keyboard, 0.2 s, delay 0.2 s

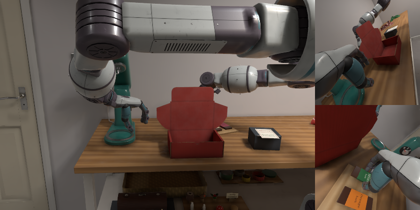R 178 445 1287, 0 100 0, -94 0 -33, 41, tips 21 27 153, 30 87 154, 6 88 154. L -90 363 1035, 24 95 21, -72 32 -62, 54, tips 22 -21 153, 30 -95 154, 6 -95 154. Base. Camera 506, 0 26 97, 100 1 0

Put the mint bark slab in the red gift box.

R> d33 r32 s11 e7 x15
